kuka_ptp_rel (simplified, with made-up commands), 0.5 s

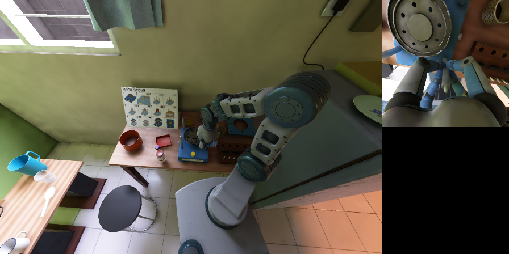R joints 53 -84 -1 141 0 40 167, 372 -8 124, 1 0 -100, -72 -69 0, 10, tips 0 -14 156, 15 0 156, 0 15 157, -14 0 156. Torso joints 484. Base. Head -11 52. Camera 13 149 772, 60 -12 -79, -19 -98 0

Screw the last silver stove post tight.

PTP_REL {A1 0.11, A2 0.09, A3 0.04, A4 -0.01, A5 -0.24, A6 -0.06, A7 -53.37}
GRIP(26.7)
SET_thumb({thumb_x 0.0, thumb_y -10.5, thumb_z 1.7})
SET_index({index_x 8.7, index_y 0.0, index_z 0.9})
SET_middle({middle_x 0.0, middle_y 7.9, middle_z 0.5})
SET_ring({ring_x -9.1, ring_y 0.0, ring_z 1.7})
